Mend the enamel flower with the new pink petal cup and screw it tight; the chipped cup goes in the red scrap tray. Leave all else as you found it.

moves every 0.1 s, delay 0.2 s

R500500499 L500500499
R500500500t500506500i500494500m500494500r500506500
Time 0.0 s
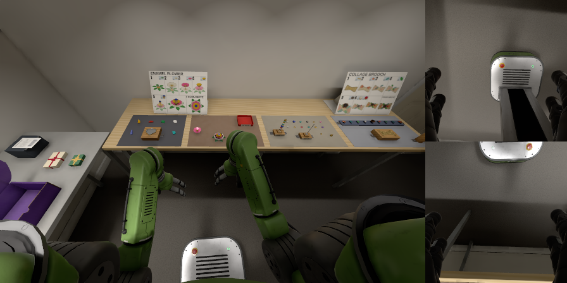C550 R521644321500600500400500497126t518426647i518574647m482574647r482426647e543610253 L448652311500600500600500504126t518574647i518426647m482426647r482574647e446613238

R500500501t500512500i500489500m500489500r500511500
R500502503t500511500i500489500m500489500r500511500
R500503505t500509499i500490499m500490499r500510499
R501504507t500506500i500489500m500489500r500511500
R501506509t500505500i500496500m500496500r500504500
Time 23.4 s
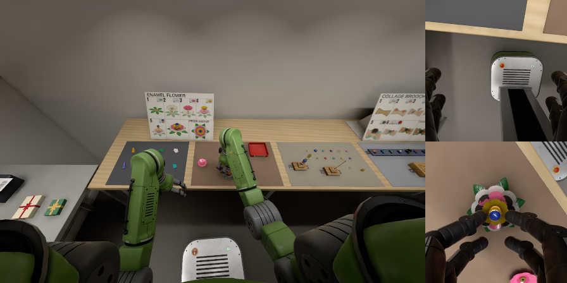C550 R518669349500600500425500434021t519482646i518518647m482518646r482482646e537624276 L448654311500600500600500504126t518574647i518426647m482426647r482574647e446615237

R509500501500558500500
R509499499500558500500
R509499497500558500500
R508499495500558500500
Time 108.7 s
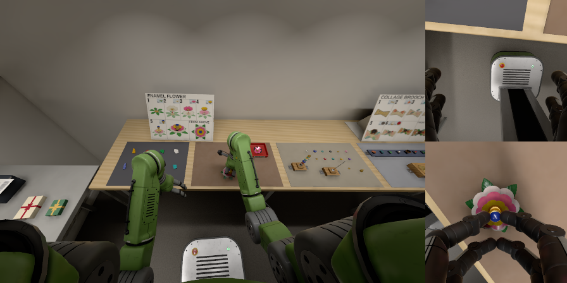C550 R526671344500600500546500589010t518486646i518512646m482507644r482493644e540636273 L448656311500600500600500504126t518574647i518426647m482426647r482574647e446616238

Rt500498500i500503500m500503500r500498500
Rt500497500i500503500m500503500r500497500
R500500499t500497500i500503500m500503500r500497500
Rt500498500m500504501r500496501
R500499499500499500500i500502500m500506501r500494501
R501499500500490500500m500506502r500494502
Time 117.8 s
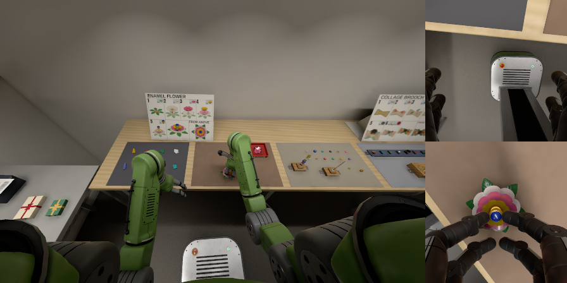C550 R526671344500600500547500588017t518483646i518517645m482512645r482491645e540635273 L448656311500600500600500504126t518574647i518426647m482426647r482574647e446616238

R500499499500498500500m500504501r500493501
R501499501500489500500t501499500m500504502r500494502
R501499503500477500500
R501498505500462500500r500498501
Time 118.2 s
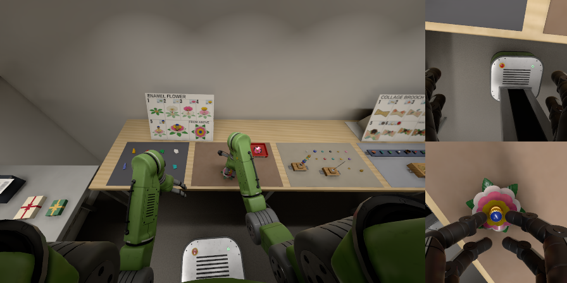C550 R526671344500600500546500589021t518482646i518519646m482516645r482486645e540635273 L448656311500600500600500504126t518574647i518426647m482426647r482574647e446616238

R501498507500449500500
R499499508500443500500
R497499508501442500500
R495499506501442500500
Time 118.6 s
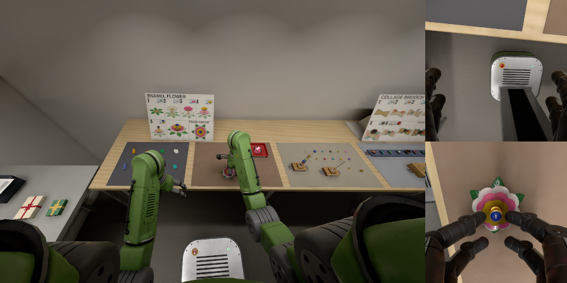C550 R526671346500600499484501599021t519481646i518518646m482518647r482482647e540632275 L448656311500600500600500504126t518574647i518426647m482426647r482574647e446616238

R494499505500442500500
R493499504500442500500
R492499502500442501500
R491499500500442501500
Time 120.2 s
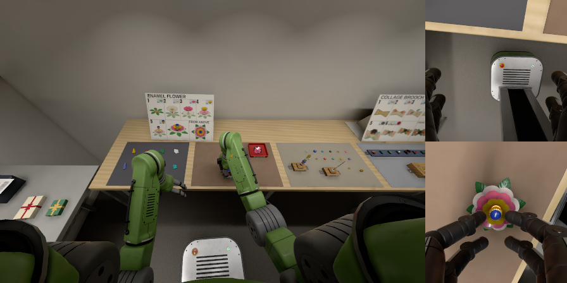C550 R518671344500600500547500412021t519481646i518518646m482518647r482482647e539621270 L448656311500600500600500504126t518574647i518426647m482426647r482574647e446616238

R508500495500442500500
R509500497500442500500
R509500499500444500500
R507500499500455500500
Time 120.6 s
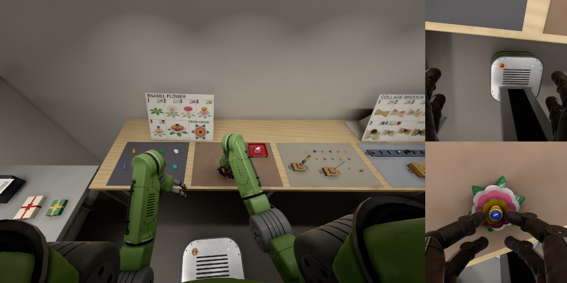C550 R521671341500600500598500478021t519481646i518518646m482518647r482482647e540617267 L448656311500600500600500504126t518574647i518426647m482426647r482574647e446616238

R505500500500469500500
R503500500500484500500
hold
Re501493498
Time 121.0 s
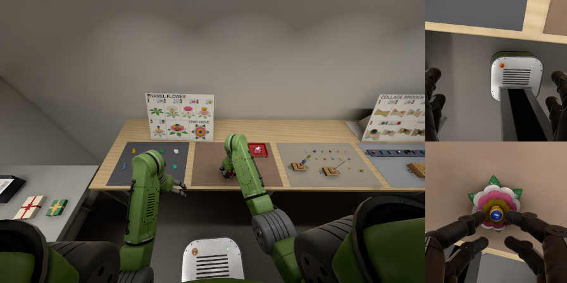C550 R523671341500600499593500536021t519481646i518518646m482518647r482482647e541615267 L448656311500600500600500504126t518574647i518426647m482426647r482574647e446616238

Re500493499
hold
hold
R500501499
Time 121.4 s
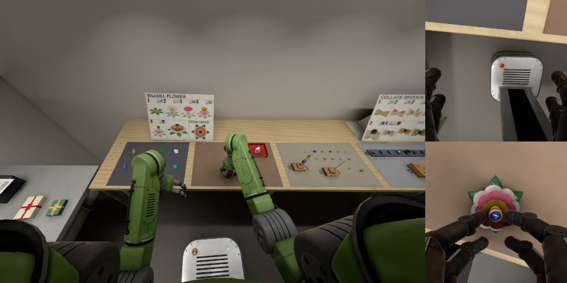C550 R523671342500600500593500538021t519481646i518518646m482518647r482482647e541614267 L448656311500600500600500504126t518574647i518426647m482426647r482574647e446616238

Rt500502500i500498500m500497500r500503500
Rt500504500i500496500m500495500r500505500
Rt500504500i500496500m500495500r500505500
Rt500504500i500496500m500495500r500505500
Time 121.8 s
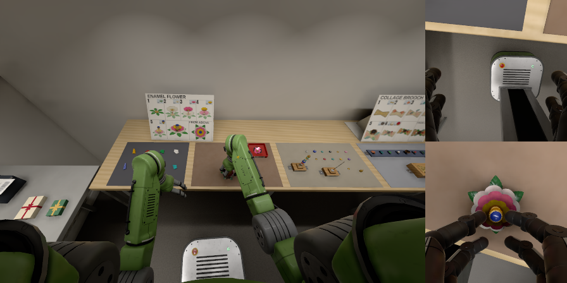C550 R523672342500600500593500538020t519482646i518518646m482518647r482482647e541614267 L448656311500600500600500504126t518574647i518426647m482426647r482574647e446617238

Rt500504500i500496500m500495500r500505500
Rt500501500i500497499m500497499r500503499
Rt500504498i500492497m500493497r500506497
Rt500508497i500488495m500490495r500510495
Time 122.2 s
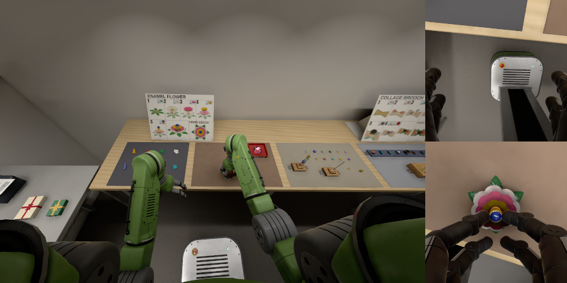C550 R523672342500600500593500538013t519486647i518515647m482512647r482488647e541614267 L448656311500600500600500504126t518574647i518426647m482426647r482574647e446617238

Rt500509496i500487494m500490495r500509495
R500502499t500506498i500492497m500497499r500503499
R500503498500502500500i500493498
R499503498500511500500
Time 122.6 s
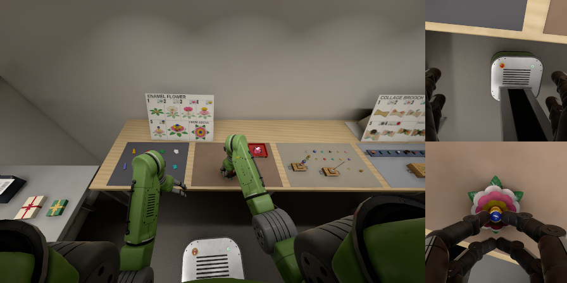C550 R523672342500600500593500538009t519487646i518512645m482506644r482494644e541614267 L448656311500600500600500504126t518574647i518426647m482426647r482574647e446617238

R497504498500522500500
R494503498500538500500
R492503498499552500500
R492503500499557500500
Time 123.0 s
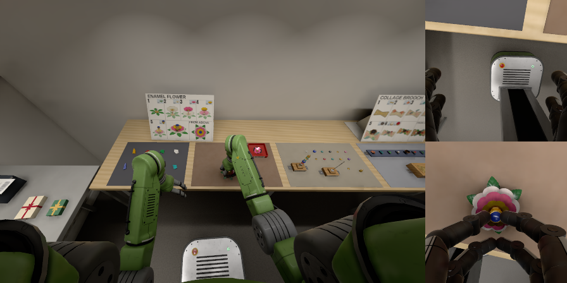C550 R522672342500600501599500515010t519487646i518512645m482506645r482493644e540616267 L448656311500600500600500504126t518574647i518426647m482426647r482574647e446617238

R492503502499559500500
R492503504500559501500
R494503505500559501500
R496503506499559500500
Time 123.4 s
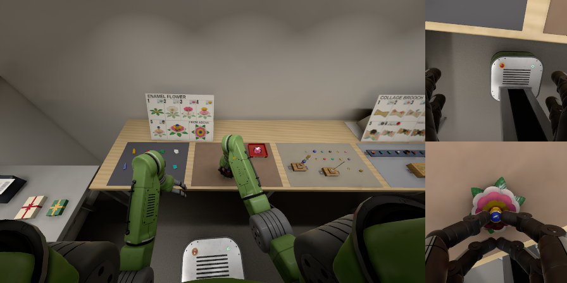C550 R519672342500600500584500445010t519487646i518512645m482506645r482493644e539619269 L448656311500600500600500504126t518574647i518426647m482426647r482574647e446617238

R497503507499559500500
R499503508500559500500
R501503508500559501500
R503503507500559501500
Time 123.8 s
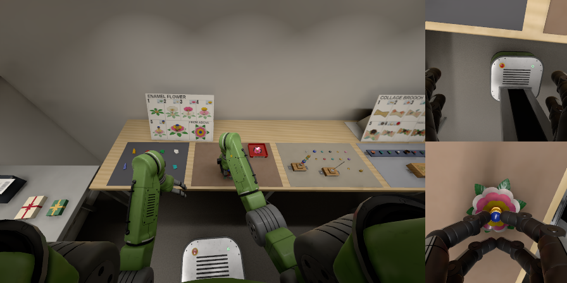C550 R517672346501600500502500400009t519487646i518512645m482506645r482493644e538623273 L448656311500600500600500504126t518574647i518426647m482426647r482574647e446617238

R505503507500558501500
R506504506500558500500
R508503504500559500500
R509503502500559501500
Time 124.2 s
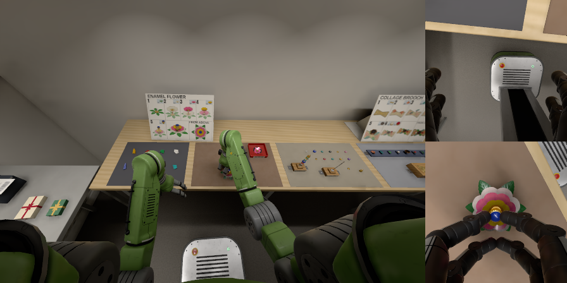C550 R518672349500600500433500426010t519487646i518512645m482506645r482493644e538625276 L448656311500600500600500504126t518574647i518426647m482426647r482574647e446617238

R509504501500559501500
R509503499500559500500
R509503496500559500500
R509503495500559500500t500506498i500495499
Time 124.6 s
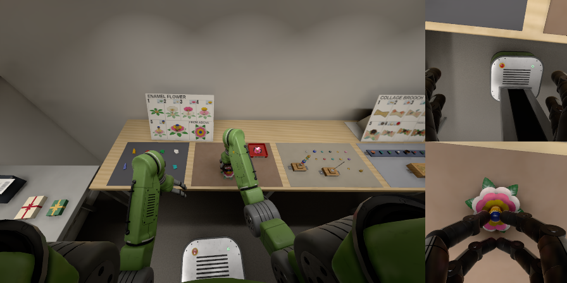C550 R522672351500600500400500503010t519487646i518512645m482506645r482493644e538628278 L448656311500600500600500504126t518574647i518426647m482426647r482574647e446617238

R508503493500559500500
R506503491500559499500
R504503491500559499500
R502503490500559500500
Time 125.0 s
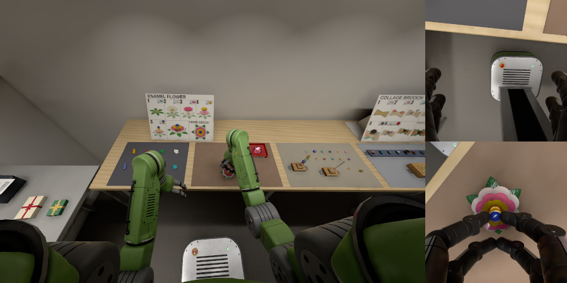C550 R525672349499600500438499578010t519487646i518512645m482506645r482493644e540631276 L448656311500600500600500504126t518574647i518426647m482426647r482574647e446617238

R501503490500557500500
R500503492499546500500
R499503494499532500500
R500502496499517499500
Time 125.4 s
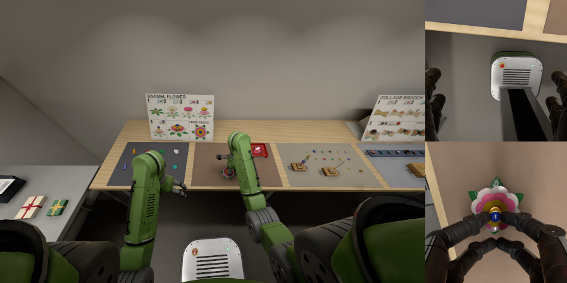C550 R526672345499600501527499596010t519487646i518512646m482506645r482493644e540635273 L448656311500600500600500504126t518574647i518426647m482426647r482574647e446617238

R500500498t500505498i500496499
Rt500501500i500499500m500499500r500501500
R501501499500500500500t500499500i500501500m500501500r500499500
Rt500498500m500501500r500499500
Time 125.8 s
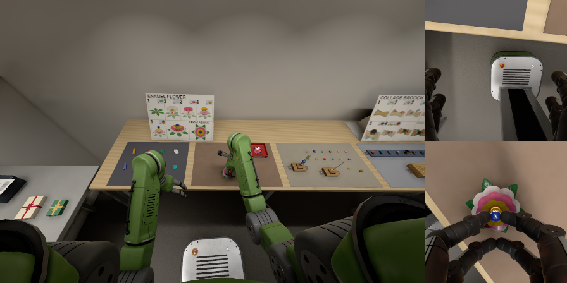C550 R526672344500600500547500589009t519487646i518512646m482506645r482493644e540635273 L448656311500600500600500504126t518574647i518426647m482426647r482574647e446617238

Rt500497500i500502500m500502500r500498500
Rt500497500i500503500m500503500r500497500
Rt500496500i500504500m500504500r500496500
R500499499i500504500
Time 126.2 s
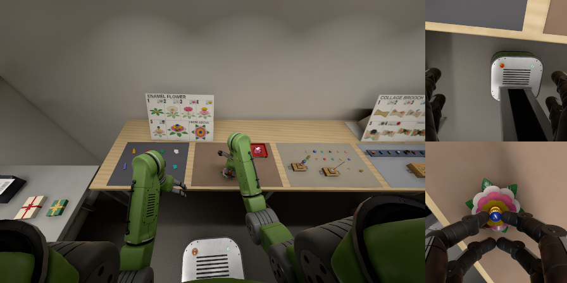C550 R526672344499600500547500589013t519485646i518514646m482508645r482492645e540636273 L448656311500600500600500504126t518574647i518426647m482426647r482574647e446617238

Rt500499500i500502500m500504500r500496500
Rm500506501r500495501
R500499499500498500500m500506501r500495501
R501499500500489500500i500500501r500496502
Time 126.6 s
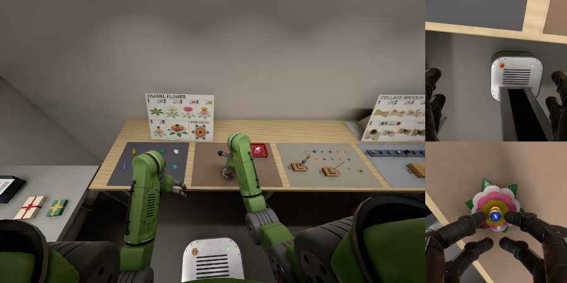C550 R526672344500600500547500589020t519482646i518518646m482512645r482487645e540636273 L448656311500600500600500504126t518574647i518426647m482426647r482574647e446617237

R502499502500478500500m500503501r500497501
R501499505500462500500
R500498507500449500500
R499499508500443500500
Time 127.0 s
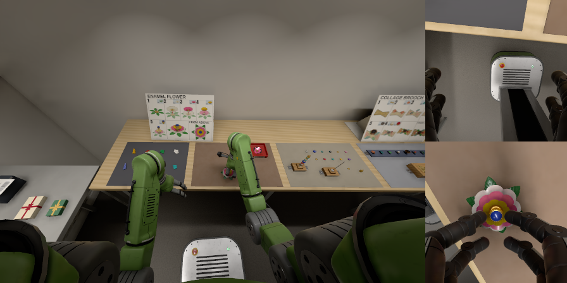C550 R526672345500600500524500597020t519482646i518518647m482518646r482483646e540634274 L448656311500600500600500504126t518574647i518426647m482426647r482574647e446617237

R497499508501442500500
R495499507501442500500
R494499505500442500500
R493499504500442500500
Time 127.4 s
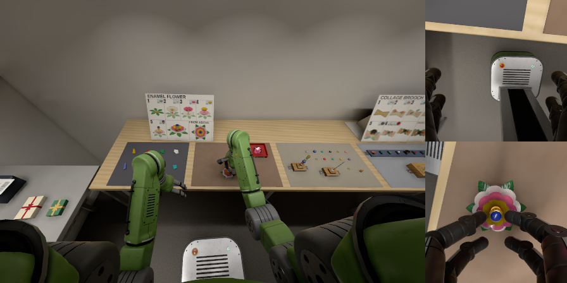C550 R526672348500600500453500588020t519482646i518518647m482518646r482482646e540632276 L448656311500600500600500504126t518574647i518426647m482426647r482574647e446617237

R492499502500441501500
R492499500500442500500
R491499498501442500500
R491499497501442500500
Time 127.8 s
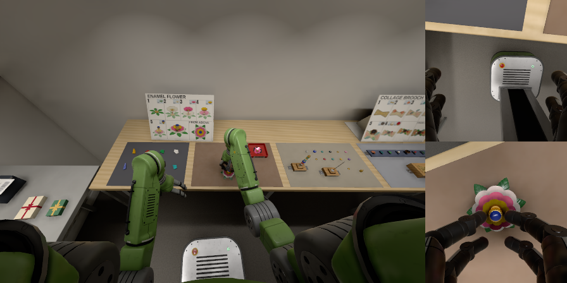C550 R522672350500600499401500511020t519482646i518518647m482518646r482482646e538628277 L448656311500600500600500504126t518574647i518426647m482426647r482574647e446617237

R493500495500442500500
R494499493500442500500
R495500491500442500500
R497499491500442500500
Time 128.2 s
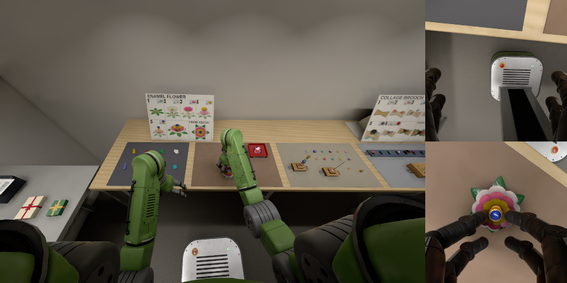C550 R519671349500600500420500440020t519482646i518518647m482518646r482482646e538626277 L448656311500600500600500504126t518574647i518426647m482426647r482574647e446617237

R498499490500442500500
R500499490500442500500
R502500490500442500500
R504499492500442500500
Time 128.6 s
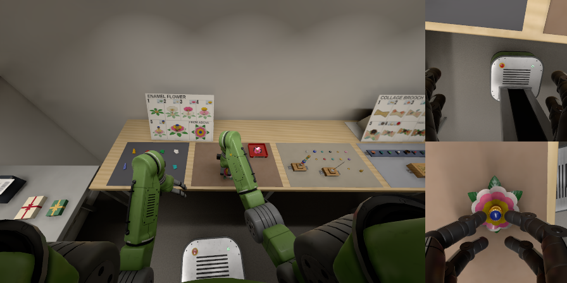C550 R517671345500600500505500400020t519482646i518518647m482518646r482482646e538623272 L448656311500600500600500504126t518574647i518426647m482426647r482574647e446617237

R506500492500442500500
R508500494500442500500
R508499495500442500500
R509499497500441500500
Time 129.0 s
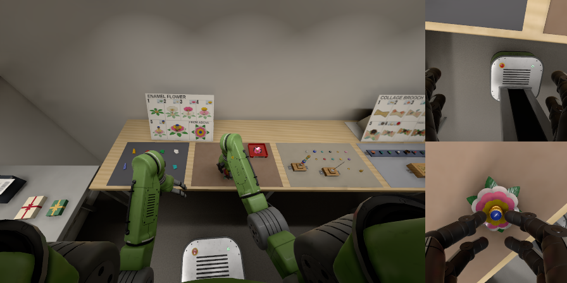C550 R519672342500600500579500439020t519482646i518518647m482518646r482482646e539620268 L448656311500600500600500504126t518574647i518426647m482426647r482574647e446617238

R509501498500444500500
R507501499500455500500
R505500500500468500500
R503500500500484500500
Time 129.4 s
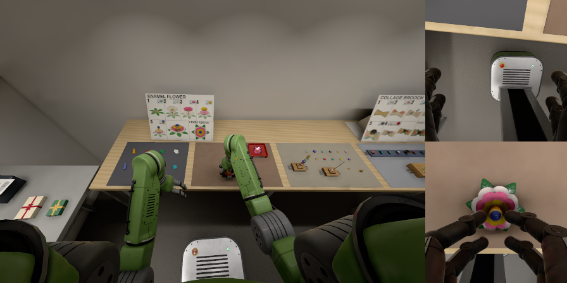C550 R522672341500600500600500509020t519482646i518518647m482518646r482482646e540617267 L448656311500600500600500504126t518574647i518426647m482426647r482574647e446617238

R501500500500495500500
hold
hold
hold
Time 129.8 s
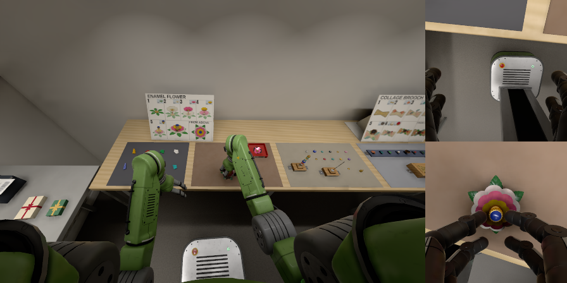C550 R523672342500600500593500538020t519482646i518518647m482518646r482482646e541616267 L448656311500600500600500504126t518574647i518426647m482426647r482574647e446617238

R500500498t500502500i500497500m500498500r500502500
Rt500504500i500495500m500496500r500504500
R501500499i500495500m500495500r500504500
Rt500504500i500494499m500495500r500504500
Rt500499500i500500499m500495500r500504500
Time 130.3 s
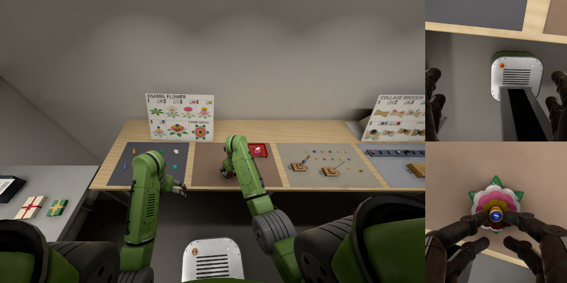C550 R523672342500600500593500538014t519485646i518515647m482515646r482485646e541616267 L448656311500600500600500504126t518574647i518426647m482426647r482574647e446617238

Rm500495500r500504500
R500500499i500501500m500495500r500504500
Rm500495500r500505500
Rm500495500
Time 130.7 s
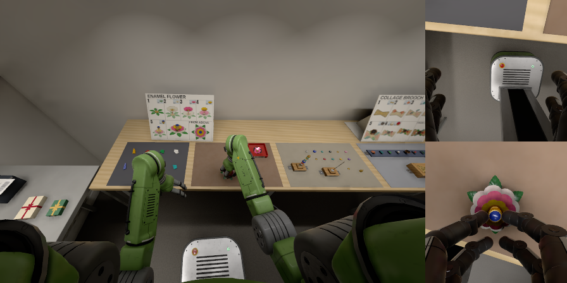C550 R524672342500600500593500538015t519484646i518515646m482510647r482489646e541616267 L448656311500600500600500504126t518574647i518426647m482426647r482574647e446617238

Rm500496500r500505500
Rt500504499i500493498m500494498r500506498
Rt500515494i500477490m500479488r500521489
Rt500524488i500465480m500467477r500533478
Rt500526485i500463476m500464473r500536474
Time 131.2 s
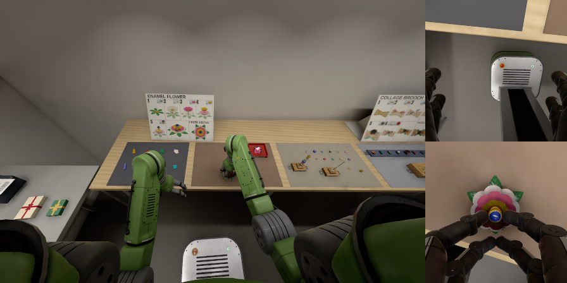C550 R524672342500600500593500538015t519484646i518515647m482506647r482493647e541616267 L448656311500600500600500504126t518574647i518426647m482426647r482574647e446617238

Rt500519490i500472483m500469479r500531479
R500505498i500471483r500531480
R500507498499502500500t500518491i500470482m500468479r500532479
R498507497499511500500t500519490i500469481m500467477r500533478
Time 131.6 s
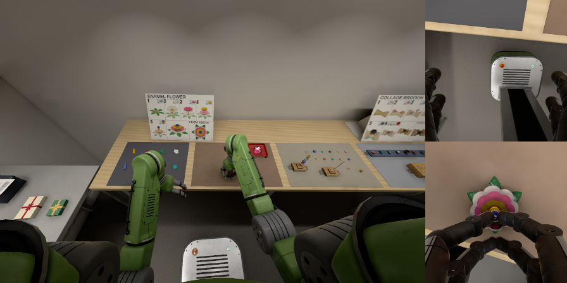C550 R524672342500600501593500537002t519491643i518509645m482504646r482495646e541616267 L448656311500600500600500504126t518574647i518426647m482426647r482574647e446617238

R496507497499522500500i500468480m500466476r500534477
R494507498499538500500t500520489i500467479m500465475r500535476
R492507498498551500500
R491507500498557500500
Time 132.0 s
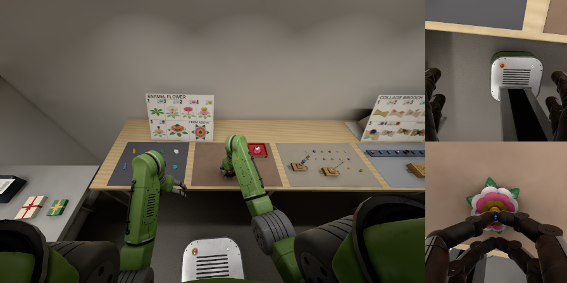C550 R522672342500600502599500515002t518491644i518509645m482504645r482495646e540617267 L448656311500600500600500504126t518574647i518426647m482426647r482574647e446617238

R491507502498559500500
R492507504499559501500
R493507506499558501500
R495507508499558501500
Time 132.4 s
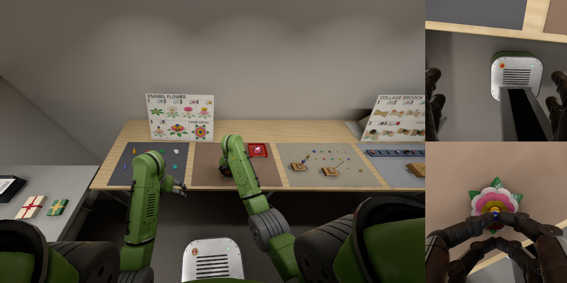C550 R519672343501600501570501428002t518491644i518509645m482504645r482495645e539622270 L448656311500600500600500504126t518574647i518426647m482426647r482574647e446617238

R497507509499559501500
R499507509499559501500
R501507510499559501500
R504507509500558501500
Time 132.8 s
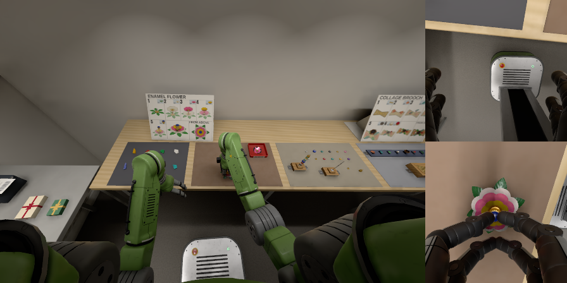C550 R517672346501600501501501400002t518491644i518509645m482504645r482495645e538624273 L448656312500600500600500504126t518574647i518426647m482426647r482574647e446617239

R506507508500558501500
R508507507500559501500
R509507506500559501500
R510507504500559500500
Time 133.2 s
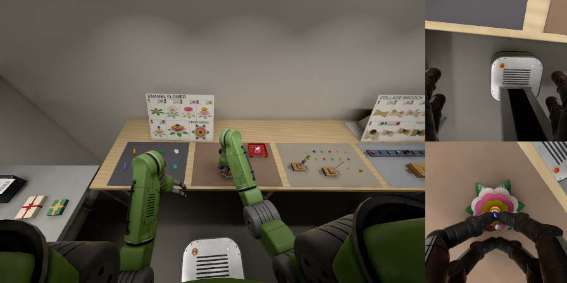C550 R519672350500600500425500434002t518491644i518509645m482504645r482495645e538626277 L448656311500600500600500504126t518574647i518426647m482426647r482574647e446617238

R511507502500558500500
R511507499501558500500
R511507497501559499500
R510507495500559499500
